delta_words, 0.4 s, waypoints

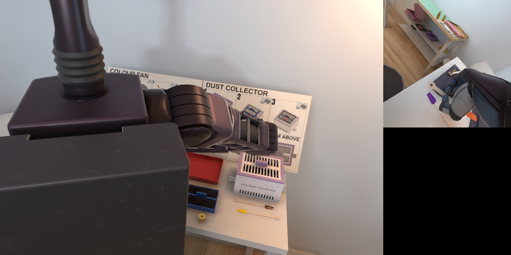R -135 669 666, 1 100 -2, -100 1 1, 0, tips 15 30 91, 16 46 92, 6 38 53, -8 35 48, -17 32 45. Base. Camera 722, 3 55 84, 100 -5 0

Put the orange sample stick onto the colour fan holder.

R left 103 up 1 away 27 ccw 30 open 1t501504497i501496498m500500500r500500500l501500500 B500500500
